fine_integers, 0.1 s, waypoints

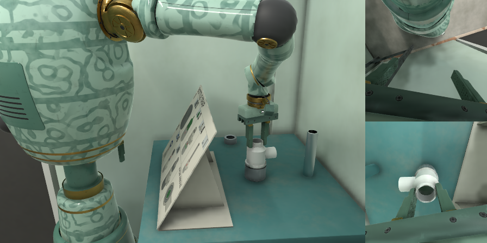R 290 -466 124, 0 0 -100, -76 65 0, 39. L 202 78 -3, 0 -1 -100, 0 100 -1, 110. Base. Camera -561 -718 537, 80 48 -36, 50 -86 -4
29013,-46585,12370,13168,-28498,22,3876,20230,7784,-345,-20,31412,-111,11000,0,0,0

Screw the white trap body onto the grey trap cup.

29004,-46576,11779,9328,-29969,-26,2968,20271,7718,-292,0,31422,-1,11000,34,-4,13
